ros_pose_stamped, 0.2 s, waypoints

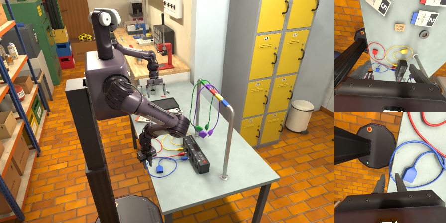R 186 -40 824, 0 0 -100, 96 27 0, 27. L 376 403 1067, 0 -37 -93, 100 1 0, 110. Base. Camera 26 -1089 1873, 23 82 -53, 96 -29 -3
right_pose: {position: {x: 0.1864, y: -0.0397, z: 0.8236}, orientation: {x: 0.605, y: 0.796, z: 0.001, w: 0.001}}
right_gripper: {position: 0.0273}
left_pose: {position: {x: 0.3761, y: 0.4032, z: 1.0669}, orientation: {x: 0.691, y: 0.698, z: -0.134, w: 0.134}}
left_gripper: {position: 0.1100}
base: {forward: 0.0000, left: 0.0000, turn_left: 0.000}

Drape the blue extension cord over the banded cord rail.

right_pose: {position: {x: 0.1871, y: -0.0423, z: 0.8089}, orientation: {x: 0.595, y: 0.804, z: 0.000, w: 0.001}}
left_pose: {position: {x: 0.3761, y: 0.4032, z: 1.0669}, orientation: {x: 0.691, y: 0.698, z: -0.133, w: 0.134}}
base: {forward: 0.0001, left: 0.0000, turn_left: 0.000}
